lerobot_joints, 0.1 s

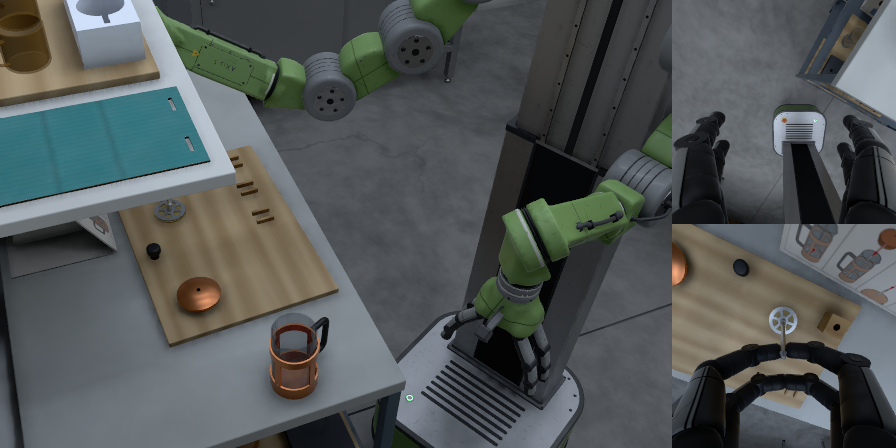R joints 43 33 10 75 113 157 159, 464 -558 998, 2 -1 -100, 0 -100 1, 0, tips 18 -8 129, 18 8 131, -18 5 129, -18 -5 129. L joints -8 -33 81 65 123 145 -141, 435 144 987, 1 -2 -100, -2 -100 1, 126, tips 18 74 147, 18 -74 147, -18 -74 147, -18 74 147. Torso joints 796. Base. Camera 1134 373 1901, -57 -44 -69, -65 76 4
{"right_j1.pos": 43.4, "right_j2.pos": 32.7, "right_j3.pos": 10.1, "right_j4.pos": 74.7, "right_j5.pos": 112.8, "right_j6.pos": 156.9, "right_j7.pos": 159.0, "right_grip.pos": 0, "right_thumb_x.pos": 18.1, "right_thumb_y.pos": -8.3, "right_thumb_z.pos": 129.3, "right_index_x.pos": 18.4, "right_index_y.pos": 8.1, "right_index_z.pos": 130.6, "right_middle_x.pos": -18.4, "right_middle_y.pos": 5.4, "right_middle_z.pos": 128.6, "right_ring_x.pos": -18.4, "right_ring_y.pos": -4.8, "right_ring_z.pos": 128.9, "left_j1.pos": -8.0, "left_j2.pos": -33.1, "left_j3.pos": 81.0, "left_j4.pos": 64.6, "left_j5.pos": 122.8, "left_j6.pos": 145.3, "left_j7.pos": -140.6, "left_grip.pos": 100, "left_thumb_x.pos": 18.4, "left_thumb_y.pos": 74.0, "left_thumb_z.pos": 146.6, "left_index_x.pos": 18.4, "left_index_y.pos": -74.1, "left_index_z.pos": 146.5, "left_middle_x.pos": -18.4, "left_middle_y.pos": -74.1, "left_middle_z.pos": 146.5, "left_ring_x.pos": -18.4, "left_ring_y.pos": 74.1, "left_ring_z.pos": 146.5, "t1.pos": 795.9, "forward.pos": 0.0, "left.pos": 0.0, "turn_left.pos": 0.0}

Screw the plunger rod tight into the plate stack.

{"right_j1.pos": 43.4, "right_j2.pos": 32.8, "right_j3.pos": 10.0, "right_j4.pos": 74.5, "right_j5.pos": 112.7, "right_j6.pos": 156.9, "right_j7.pos": 158.9, "right_grip.pos": 0, "right_thumb_x.pos": 18.0, "right_thumb_y.pos": 4.5, "right_thumb_z.pos": 120.7, "right_index_x.pos": 18.9, "right_index_y.pos": -13.5, "right_index_z.pos": 115.0, "right_middle_x.pos": -18.4, "right_middle_y.pos": -11.1, "right_middle_z.pos": 115.6, "right_ring_x.pos": -18.4, "right_ring_y.pos": 11.7, "right_ring_z.pos": 115.4, "left_j1.pos": -8.0, "left_j2.pos": -33.0, "left_j3.pos": 80.9, "left_j4.pos": 64.6, "left_j5.pos": 122.8, "left_j6.pos": 145.3, "left_j7.pos": -140.6, "left_grip.pos": 100, "left_thumb_x.pos": 18.4, "left_thumb_y.pos": 74.0, "left_thumb_z.pos": 146.6, "left_index_x.pos": 18.4, "left_index_y.pos": -74.1, "left_index_z.pos": 146.5, "left_middle_x.pos": -18.4, "left_middle_y.pos": -74.1, "left_middle_z.pos": 146.5, "left_ring_x.pos": -18.4, "left_ring_y.pos": 74.1, "left_ring_z.pos": 146.5, "t1.pos": 795.9, "forward.pos": 0.0, "left.pos": 0.0, "turn_left.pos": 0.0}
